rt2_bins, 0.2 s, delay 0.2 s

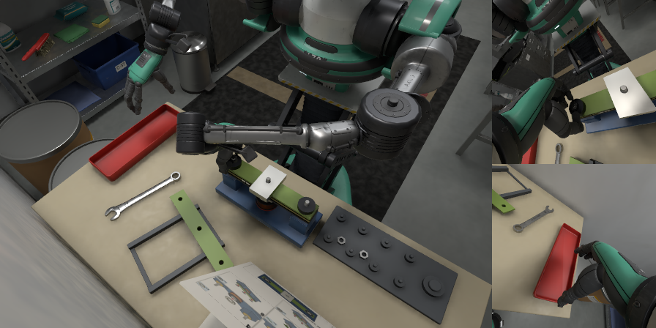R 404 -341 955, 0 2 -100, 98 -19 -1, 96, tips 15 -12 123, 21 106 124, 4 106 125, -13 107 122, -28 104 102. L 443 -27 953, 0 0 -100, 98 21 0, 16, tips 17 -25 106, 17 -68 108, 6 -43 74, -10 -40 66, -22 -39 60. Base. Camera 772 282 1542, -46 -38 -80, -60 80 -3

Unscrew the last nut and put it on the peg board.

0 128 128 128 128 128 128 0 128 128 128 128 128 128 128 128 128 128 128 128 128 128 128 128 128 128 129 129 130 220 128 126 128 128 130 128 128 128 128 128 128 128 128 128 128 128 128 128
